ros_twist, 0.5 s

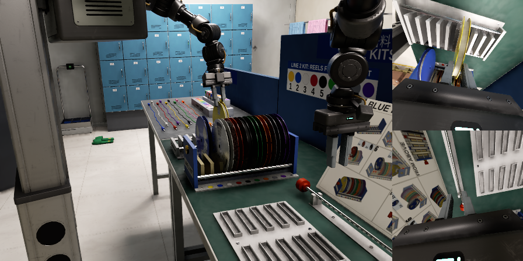R 489 -395 142, 0 0 -100, -97 24 0, 22. L 546 193 176, -8 -33 -94, 97 -24 0, 20. Base. Camera -99 -819 413, 45 85 -28, 88 -47 -3

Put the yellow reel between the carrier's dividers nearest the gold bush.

right_twist: {linear: {x: 0.000, y: 0.000, z: 0.000}, angular: {x: 0.00, y: 0.00, z: 0.00}}
right_gripper: {position: 0.022}
left_twist: {linear: {x: 0.000, y: -0.001, z: -0.003}, angular: {x: 0.00, y: 0.00, z: 0.00}}
left_gripper: {position: 0.016}
cmd_vel: {linear: {x: 0.000, y: 0.000}, angular: {z: 0.000}}
